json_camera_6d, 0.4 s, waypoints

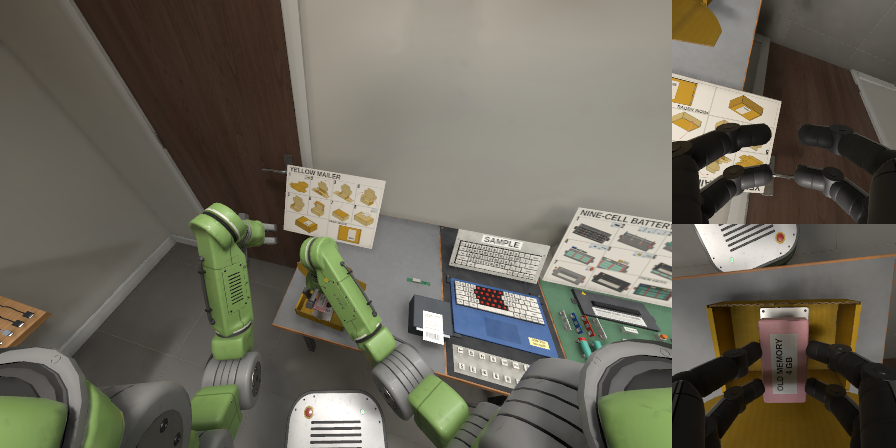R -40 237 730, 0 66 75, -94 -25 21, 34, tips 18 -25 146, 18 26 146, -18 25 146, -18 -25 146. L -233 37 671, -5 12 99, -100 6 -5, 19, tips 19 17 130, 18 -18 130, -18 -17 130, -18 17 130. Base. Camera 817, 0 -66 -75
{"right": {"position": [-0.040, 0.237, 0.730], "rotation": [-0.330, 0.711, -0.621, -0.944, -0.250, 0.215], "gripper": 0.034, "thumb": [0.018, -0.025, 0.146], "index": [0.018, 0.026, 0.146], "middle": [-0.018, 0.025, 0.146], "ring": [-0.018, -0.025, 0.146]}, "left": {"position": [-0.233, 0.037, 0.671], "rotation": [0.061, 0.992, -0.113, -0.997, 0.055, -0.055], "gripper": 0.019, "thumb": [0.019, 0.017, 0.130], "index": [0.018, -0.018, 0.130], "middle": [-0.018, -0.017, 0.130], "ring": [-0.018, 0.017, 0.130]}, "base": [0.000, 0.000, 0.000]}

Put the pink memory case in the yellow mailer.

{"right": {"position": [-0.037, 0.247, 0.756], "rotation": [-0.330, 0.709, -0.624, -0.944, -0.249, 0.216], "gripper": 0.020, "thumb": [0.018, -0.009, 0.141], "index": [0.018, 0.003, 0.138], "middle": [-0.018, 0.003, 0.138], "ring": [-0.018, -0.002, 0.138]}, "left": {"position": [-0.233, 0.037, 0.671], "rotation": [0.060, 0.992, -0.114, -0.997, 0.054, -0.056], "gripper": 0.019, "thumb": [0.019, 0.018, 0.130], "index": [0.018, -0.018, 0.130], "middle": [-0.018, -0.016, 0.130], "ring": [-0.018, 0.017, 0.130]}, "base": [0.000, 0.000, 0.000]}
